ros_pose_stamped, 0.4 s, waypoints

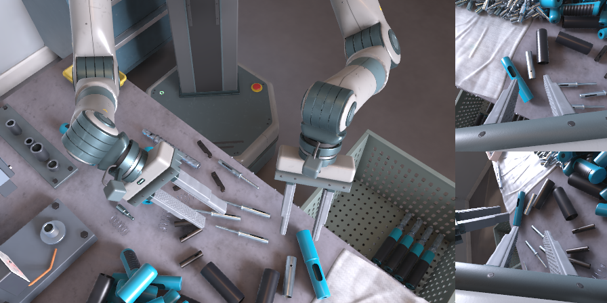R 749 -1 134, 29 70 -65, 13 -70 -70, 50. L 782 169 108, 45 -12 -89, -27 -96 0, 50. Camera 1060 23 864, -52 2 -85, 6 100 -1
right_pose: {position: {x: 0.7488, y: -0.0012, z: 0.1345}, orientation: {x: -0.908, y: -0.001, z: -0.160, w: 0.388}}
right_gripper: {position: 0.0497}
left_pose: {position: {x: 0.7817, y: 0.1693, z: 0.1082}, orientation: {x: 0.962, y: -0.131, z: 0.236, w: 0.032}}
left_gripper: {position: 0.0497}

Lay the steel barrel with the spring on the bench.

finished: true
